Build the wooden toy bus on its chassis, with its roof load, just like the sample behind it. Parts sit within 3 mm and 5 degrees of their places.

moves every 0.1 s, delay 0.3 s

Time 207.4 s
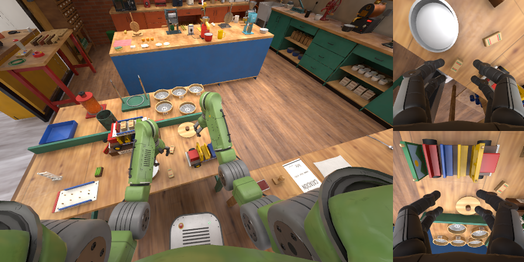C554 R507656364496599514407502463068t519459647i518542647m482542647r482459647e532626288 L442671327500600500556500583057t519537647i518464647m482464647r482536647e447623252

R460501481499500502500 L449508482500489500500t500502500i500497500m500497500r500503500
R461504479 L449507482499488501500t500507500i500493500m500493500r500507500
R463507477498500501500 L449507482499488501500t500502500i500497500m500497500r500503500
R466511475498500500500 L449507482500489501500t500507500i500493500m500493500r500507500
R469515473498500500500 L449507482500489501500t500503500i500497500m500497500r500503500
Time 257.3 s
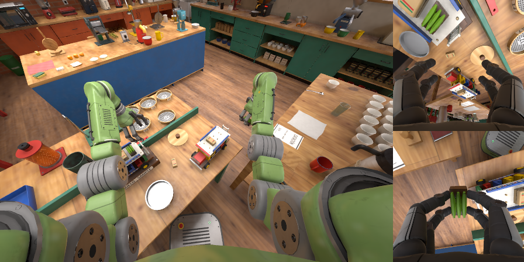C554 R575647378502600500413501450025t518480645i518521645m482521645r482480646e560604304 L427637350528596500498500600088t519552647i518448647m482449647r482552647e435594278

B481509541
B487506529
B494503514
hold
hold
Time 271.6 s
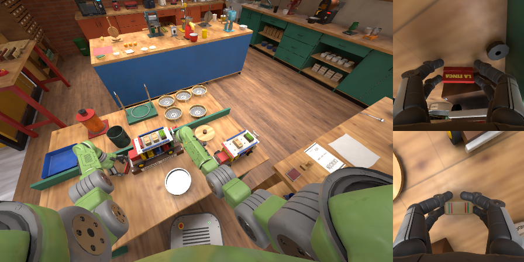C554 R502704350529596502505500400001t519487640i518505636m482535646r482465646e523629284 L381705328534594500499500600050t518534646i518468646m482460646r482540646e411620275

Rm500491499r500509499 Lm500507500r500494500
Rm500490499r500510499 Lm500509500r500492500
R502495499t500496500i500504501m500493499r500506499 L502493499m500510500r500491500
R502487499m500493498 L502483499m500511499
R501478499t500496500i500504500m500494498 L501472499m500512499r500489499
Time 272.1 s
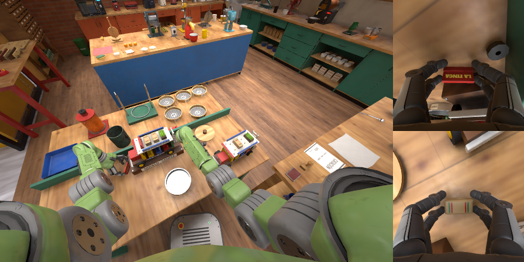C554 R502704350529596502505500400045t519469646i518530646m482536648r482464647e523629284 L381705328534594500499500600048t518533646i518469646m482460647r482540647e411620275

R501471499r500506498 L501464499m500512499r500488499
R501468499 L501459499m500513498r500487498
R501466499 L502458499m500514498r500486498
R503465500m500493499 L503458500r500485498
R507465500499499500500r500507499 L505458502500499500500m500515498r500484498
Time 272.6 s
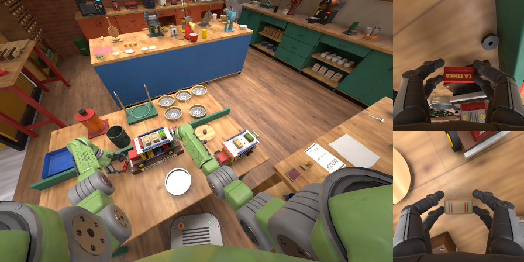C554 R502696350529596502505500400054t519465646i518535647m482536647r482464647e524628283 L381695328533594500498500600053t518535646i518466646m482461647r482540647e413618273

R513466501499498500500 L508458504500499501500m500516497
R521468502500496500500 L513457507500499502500m500517497r500483497
R528472503500495500500 L519457511500498503500r500482497
R535476503500494499500 L524459515500496504500m500518497r500481497
R539479504500493499500 L529462519501495505500r500480496
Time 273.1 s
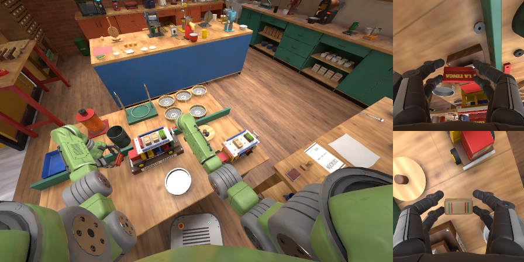C554 R504678350529596502507500400055t519465646i518535646m482536646r482464646e526623282 L383672329532595501497499600053t518535646i518466646m482461647r482540647e416611271

R541483505499493500500 L533465522502495507500m500519496r500479496
R542484505499493500500 L535467524502495507500m500520496r500478496e519489506
R542484505500492500500m500492499r500508499 L536467525502494507500m500521496r500478496e518488509
R542484505500492499500 L538469524502494507500m500522496r500477495
R542484504500493499500 L539471522502494506500
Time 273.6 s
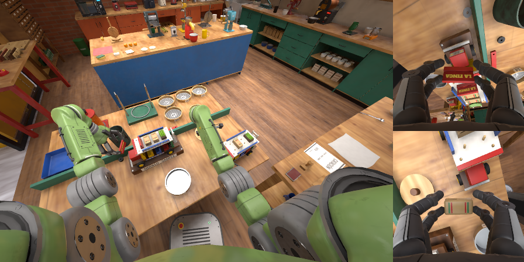C554 R522665353528596505519500402055t519465646i518535646m482536646r482464646e534619279 L395651338522597505490497599053t518535646i518466646m482461647r482539647e424605272

R542484504500493499500 L542473520502493505500m500523495r500476495
R542484504501492500500 L546477517503493504500m500524495r500475495
R542484504500492500500 L550485511503493502500m500525495
R541483505500492499500 L552494504502493499500r500474494
R541484505501493499500r500508500 L552502497502493497500m500526494r500473494
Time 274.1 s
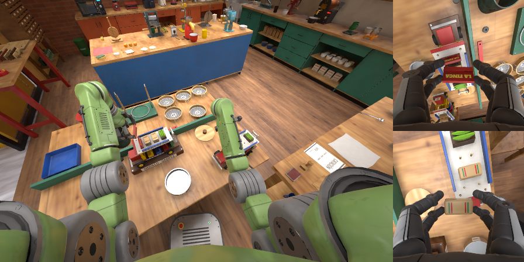C554 R545656356527596509533500406055t519465646i518535646m482536647r482464646e541616277 L415635352509599510479492597053t518535646i518466646m482461647r482539647e434600277

R541485504501493499500 L551511491501493495500m500527494
R535493503500494499500 L547517485501493493500m500528494r500472493
R523509502500496499500r500509499 L544521482501494492500r500471493
R511518500500498499500m500491499 L542525480500495491500m500529493
R503518499 L541526479499495491500m500530493r500470493
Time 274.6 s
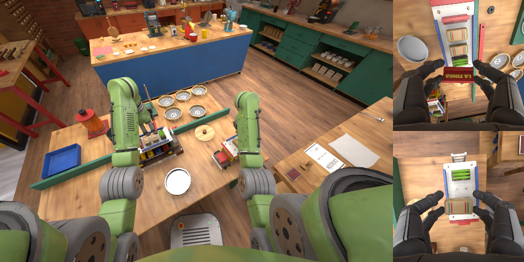C554 R569648360525596514547500412055t519465646i518535646m482536647r482464647e549613278 L445634353509598516464489593053t518535646i518466646m482461647r482539647e446608272

R500512499 L539528479499496491500r500469493
R499505499501499500500 L537531480499496491500m500531492r500469492
Rr500509498 L533536482499496492500m500532492r500468492
L526542485500497494500r500467492
L518546490500498496500m500533491
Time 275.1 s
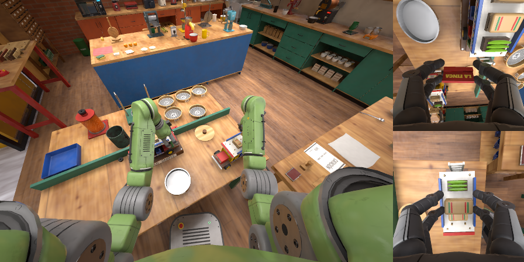C554 R574655360526596514550499413055t519465646i518535646m482536647r482464647e550617278 L466647343521596517455494589053t518535646i518466646m482461647r482539647e450621264

L510550494500499497500m500534491r500466491
L503550497500499498500
L500548499m500535490r500465490
L499540499m500536490
Rm500490499 L499529499r500464490
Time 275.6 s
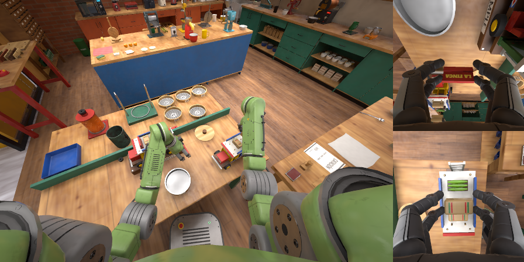C553 R574656361526596515551500414055t519465646i518535646m482536647r482464647e550617277 L480671337529594517450500587053t518535646i518466646m482461647r482539647e451634254

L499517500m500537490r500463490
L499506499m500538489
L499501499r500462489
Lm500539488
Lr500461488
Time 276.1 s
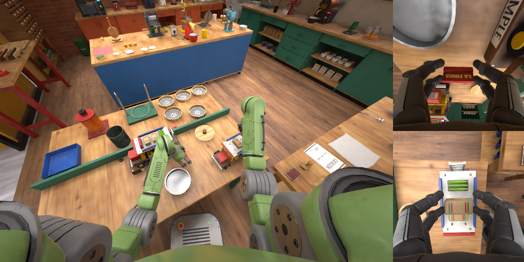C554 R574656360526596515550500414055t519465646i518535646m482536647r482464647e550617277 L480690337530594517450500586053t518535646i518465646m482461647r482539647e450639250

Lm500540487
L499499499m500541487r500460488
R499499499 L498499499
R498499498 L498500499
Lr500459487
hold
Rm500490498
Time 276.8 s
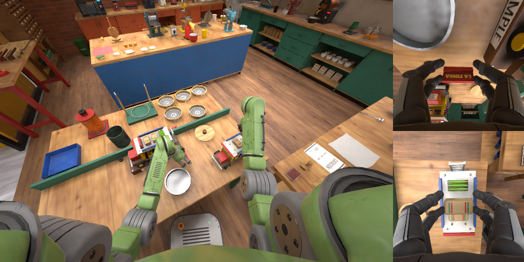C554 R574656361526596515550500414055t519465646i518535646m482536647r482464647e550617277 L480690337530594517450500586053t518535646i518465646m482461647r482539647e450639250

L501498500
R499504499501500499500 L507495501
R499510500502501498500 L515492503
R498515500502501497500r500510498 L524487506
R499517499 L531483509
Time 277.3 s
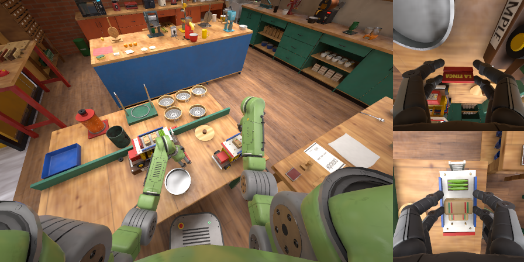C554 R574656360526595515550500414055t519465646i518535646m482535647r482464647e550617277 L480690337530594517450500586053t518535646i518465646m482461647r482538647e450639250

R499515499501500499500 L536481510
R500510499 L538480510
R500505498 L535481509
R500501498 L530483508
L523487506
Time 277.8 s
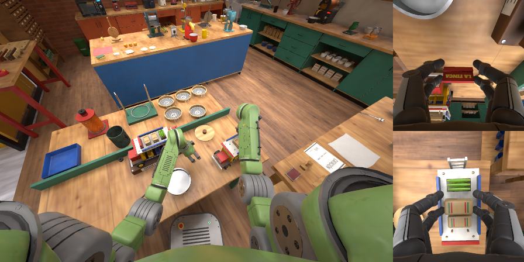C554 R573664361529594517550500413055t519465646i518535646m482536646r482464646e549622275 L498681342529594517450500586053t518535646i518465646m482461647r482538647e456636259

L516490504
Rr500510499 L507494501
Rm500490499
hold
Rr500511499
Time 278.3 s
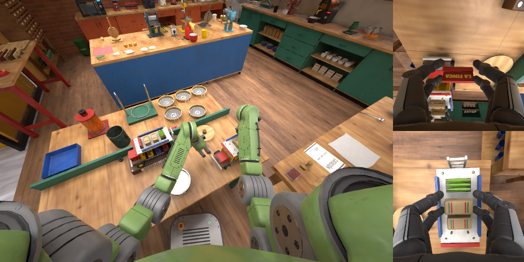C554 R573665361529594517550501413055t519465646i518535646m482536646r482464646e549622274 L509675346529594517450500586053t518535646i518465646m482461647r482538647e460633265

hold
R500501499500499500500
R500503499
R500504499
R500504499r500511498
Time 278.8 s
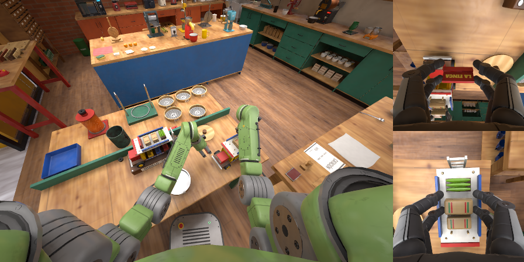C554 R573665361529594517550500413055t519465646i518535646m482536647r482464647e549622274 L509675346530594517450500586053t518535646i518465646m482461647r482538647e461633266

R499504499
R499504498
R499504498m500489498
R499504499
R499503499
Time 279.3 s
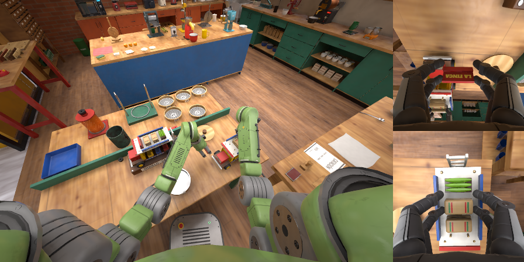C554 R573668361529594517550500414055t519465646i518535646m482536647r482465647e549623274 L509675346530594517450500586053t518535646i518465646m482461647r482538647e461633265

hold
hold
Rt500496500i500504500m500493498r500506498
Rm500494498
Rm500495499r500505499
Rr500504499
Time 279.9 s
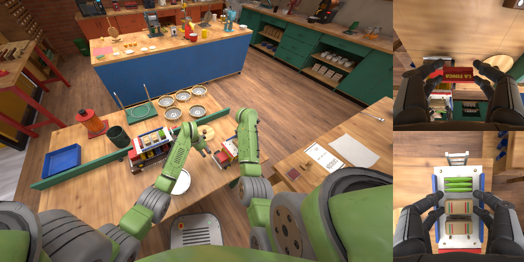C554 R573669361529594517550500414055t519464646i518535646m482536647r482464647e549624274 L509675346530594517450500586053t518535646i518465646m482461647r482538647e461633266

Rm500496500r500504500
Rr500503500
Rm500497500r500503500
Rr500502500
Rm500498500
Rr500501500
Rm500499500
Rr500501500
Rm500500501r500500501
Rm500501500
Rr500499500
Rm500501500
R499495499m500502500r500498500 L500495499
R498488498 L500485499
R502483497m500501500r500499500 L506477499
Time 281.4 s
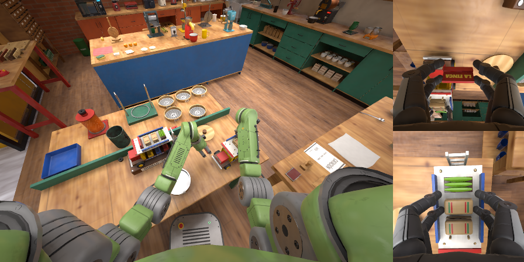C554 R573669361529594517550500414062t519461646i518539646m482538647r482462647e549624274 L509675346530594517450500586053t518535646i518465646m482461647r482538647e461633266

R512482497 L519475499
R524483499500500499500 L533479500
R533487500 L544487500
R537490500 L551493500
R534491500 L552495500
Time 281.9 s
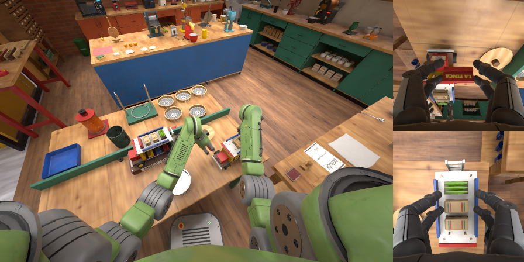C553 R579662360529594518550500414062t519461646i518539646m482539647r482461647e551621275 L517665346530594518450500586053t518535646i518465646m482461647r482538647e465629270

R527492500 L550495499
R519494499 L545495498501500500500
R511496499 L534499498
L518508499
R499498499 L506512499
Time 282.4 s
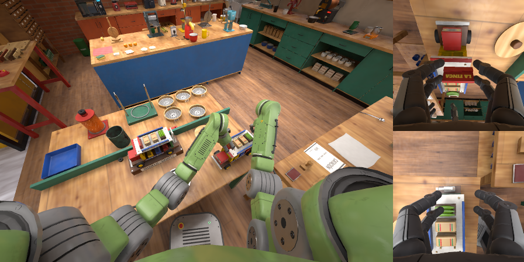C554 R594658360529594517551500414062t519461646i518539646m482539647r482461647e554619277 L541663346529594517450500586053t518535646i518465646m482461647r482538647e476624275

L500507499
hold
hold
hold
L499500499
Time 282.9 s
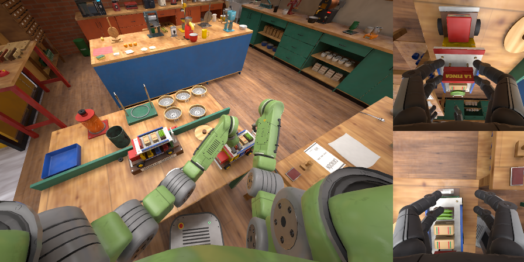C554 R596657361530594517550500414062t519461646i518539646m482539647r482461647e556619278 L549666346529594518450499586053t518535646i518465646m482461647r482538647e482622277

L498501499
L497503499500501499500
L498504499
L498505499500500500500
L499504499
L499504499
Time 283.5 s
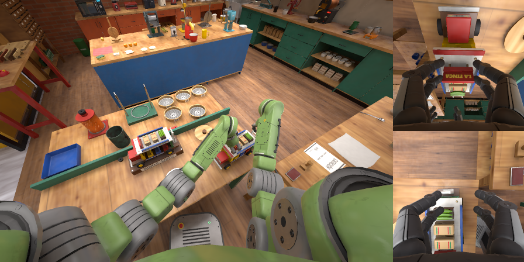C554 R596657361530594517550500414062t519461646i518539646m482539647r482461647e556619278 L549667346530594518450499587053t518535646i518465646m482461647r482538647e481623277

L499504499
L499504499
hold
hold
hold
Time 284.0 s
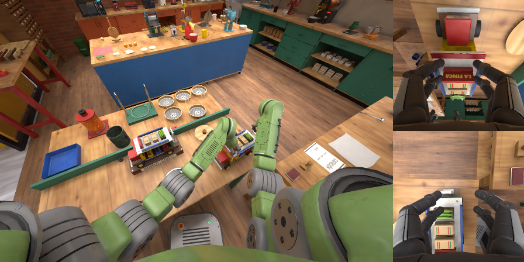C554 R596657361530594517550500414062t519461646i518539646m482539647r482461647e556619278 L549670346529594518450499587053t518535646i518465646m482461647r482538647e481623277

hold
Lt500506500i500494500m500536489r500464489
Lt500512500i500488500m500531492r500470492
Lt500513500i500487500m500527494r500473494
Lm500525494r500475494
Lm500524495r500477495
Lm500522496r500479496
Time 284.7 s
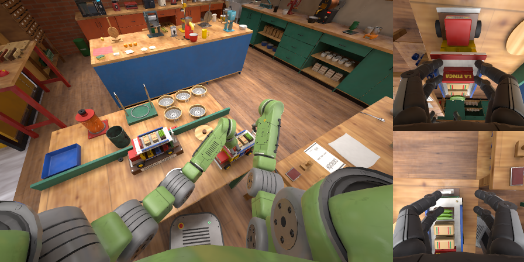C554 R596657361530594517550500414062t519461646i518539646m482539647r482461647e556619278 L549670347529594517450500587064t518541646i518460646m482461647r482539647e481624277

Lm500520496r500481496
Lm500518497r500482497
Lm500516497r500484497
Lm500514498r500486498
Lm500513498r500488498
Lm500511498r500489498
Lm500509499r500491499
Lm500507499r500493499
Lm500506499r500494499
Lm500504500r500496500
Lm500502500r500498500
Lm500501500r500499500
Lm500499500r500501500
Lm500498500r500502500
Lm500497500r500503500
Lm500495500r500505500
Lm500494500r500506500
Lm500495500r500505500
hold
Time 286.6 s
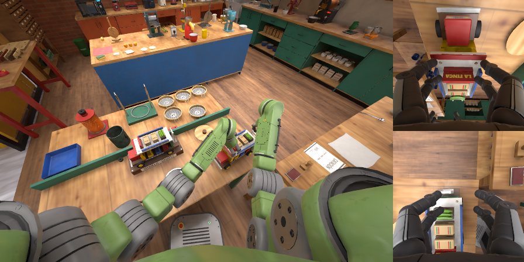C554 R596657361530594517550500414062t519461646i518539646m482539647r482461647e556619278 L549670347529594517450500587081t518549646i518452646m482458646r482542646e481624277

hold
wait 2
L497489497
L492479495
L478477490e488499493
L463480485
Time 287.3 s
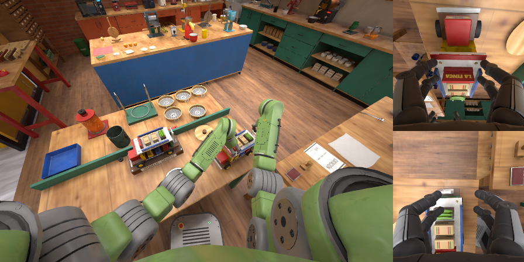C554 R596657361530594517550500414062t519461646i518539646m482539647r482461647e556619278 L549670347529594517450499587081t518549646i518452646m482452646r482549646e481624277

R498498498 L454482482
L451482481
L454484482
L459486484
L468490487
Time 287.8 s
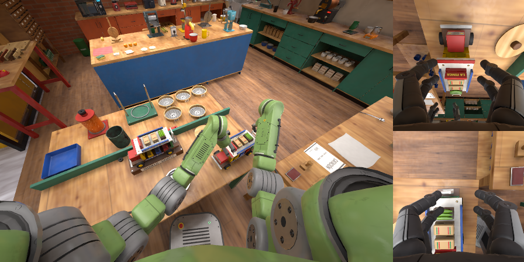C554 R596657361529594517550500414062t519461646i518539646m482539647r482461647e556619278 L535660341530594518450499587081t518549646i518452646m482452646r482549646e473626270

L478493490
L488496495
hold
hold
hold
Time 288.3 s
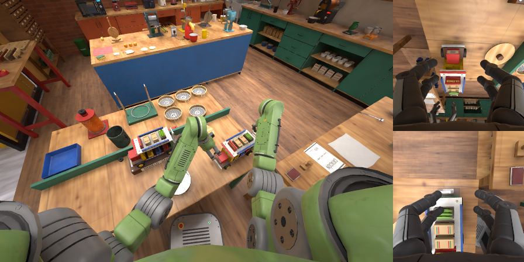C554 R596657361530594517550500414062t519461646i518539646m482539647r482461647e556619279 L516653334530594518450499587081t518549646i518452646m482452646r482549646e463628262

R508494497t500497500i500503500m500503500r500497500
R518488495
R529482492t500493500i500507500m500507500r500493500 L499499498
R536478491t500498500i500503500m500502500r500498500
R539476491t500495500i500506500m500505500r500495500
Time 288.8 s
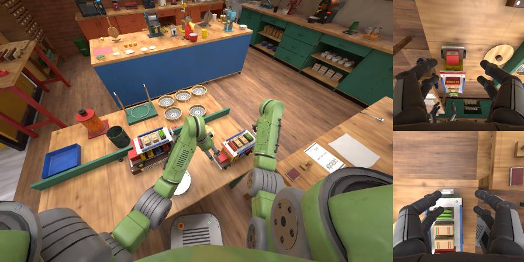C554 R598656360530594517551500414064t519460646i518540646m482540647r482460647e557618278 L515653334529594517450500587081t518549646i518452646m482452646r482549646e462628262

R536478491i500504500m500504500e516484505
R528481493
R519486495
R509492497
hold
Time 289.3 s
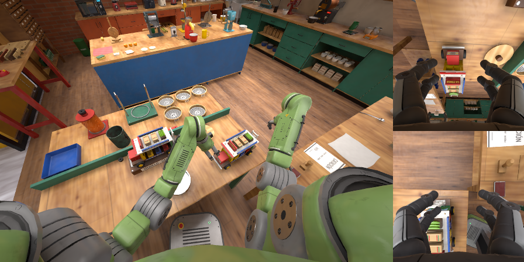C554 R616646357529594517551500414078t519453646i518547646m482546647r482454647e564612281 L515653333529594518450499587081t518549646i518452646m482452646r482549646e462628262

hold
hold
hold
hold
hold
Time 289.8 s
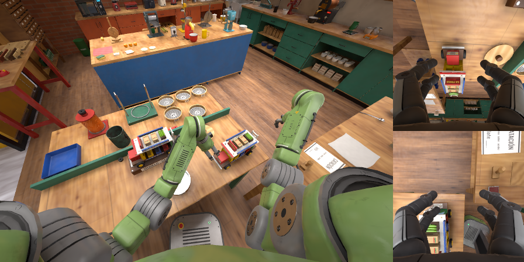C554 R622642356529594517550500414080t519452646i518548646m482548647r482453647e567609282 L515653333529594517450500587081t518549646i518452646m482452646r482549646e462628262

hold
hold
hold
hold
hold
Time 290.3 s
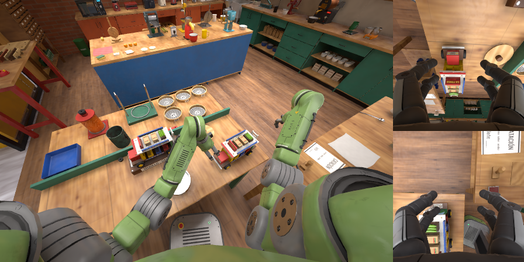C554 R622642356530594517550500414080t519452646i518548646m482548647r482453647e567610282 L515653333529594517450499587081t518549646i518452646m482452646r482549646e462628262

hold
hold
hold
hold
hold
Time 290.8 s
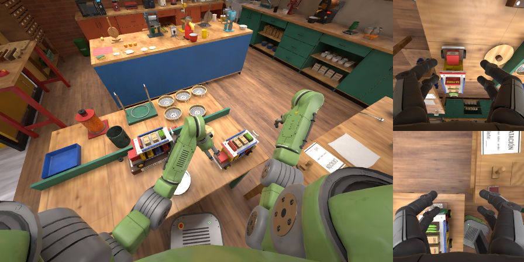C554 R622642356530594517550500414080t519452646i518548646m482548647r482453647e567610282 L515653333529594517450499587081t518549646i518452646m482452646r482549646e462628262

done
